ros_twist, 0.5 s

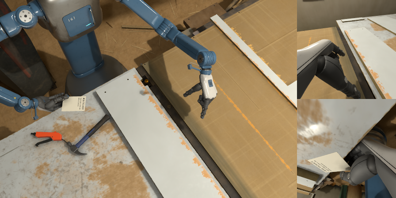R 366 -290 -2, 9 100 -4, -11 -3 -99, 25, tips 21 43 176, 30 89 178, 6 90 178, -18 89 173, -39 92 155. L 910 310 161, 0 -54 -84, -100 0 0, 99, tips 22 15 175, 21 -148 176, 8 -62 106, -14 -57 94, -30 -55 85. Camera 1475 -268 1768, -41 21 -89, 53 85 -5

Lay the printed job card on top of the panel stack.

right_twist: {linear: {x: 0.000, y: 0.000, z: 0.000}, angular: {x: 0.00, y: 0.00, z: 0.00}}
right_gripper: {position: 0.010}
right_thumb: {thumb_x: 0.001, thumb_y: 0.012, thumb_z: 0.000}
right_index: {index_x: 0.000, index_y: -0.012, index_z: 0.000}
right_middle: {middle_x: 0.000, middle_y: -0.014, middle_z: 0.000}
right_ring: {ring_x: 0.000, ring_y: -0.019, ring_z: -0.002}
right_little: {little_x: 0.000, little_y: -0.020, little_z: 0.000}
left_twist: {linear: {x: 0.000, y: 0.000, z: 0.000}, angular: {x: 0.00, y: 0.00, z: 0.00}}
left_gripper: {position: 0.099}
left_thumb: {thumb_x: 0.000, thumb_y: 0.000, thumb_z: 0.000}
left_index: {index_x: 0.000, index_y: 0.000, index_z: 0.000}
left_middle: {middle_x: 0.000, middle_y: 0.000, middle_z: 0.000}
left_ring: {ring_x: 0.000, ring_y: 0.000, ring_z: 0.000}
left_little: {little_x: 0.000, little_y: 0.000, little_z: 0.000}
